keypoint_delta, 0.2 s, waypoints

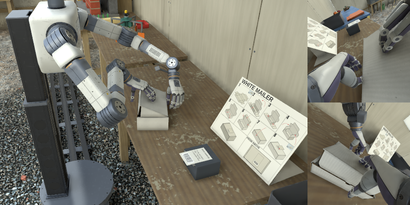R -52 770 1310, 13 99 0, 99 -13 1, 96, tips 15 -10 124, 21 105 124, 4 105 124, -12 99 121, -29 98 106. L 93 828 1346, -24 96 -12, -40 2 92, 26, tips 15 -26 124, 21 -67 126, 4 -67 125, -12 -68 121, -27 -70 109. Base. Camera 883, 0 52 86, 100 -1 0

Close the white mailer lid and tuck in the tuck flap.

R492513500498495499483506499t500504501i500502499m500502500r500511498l501501499 L500500499499500505502500496t501501501i500500500m500500500l500500500 B500500500
